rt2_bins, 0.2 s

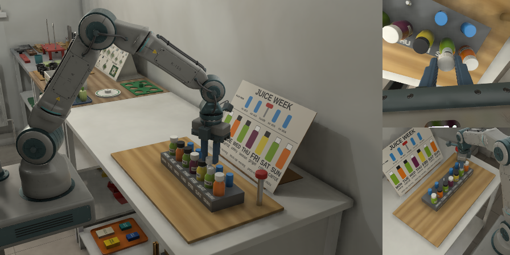R 514 -222 990, 0 0 -100, 44 -90 0, 28. Base. Camera -107 -1207 1576, 45 80 -38, 87 -49 1

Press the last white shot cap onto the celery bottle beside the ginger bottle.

0 128 128 128 128 128 128 255 128 128 128
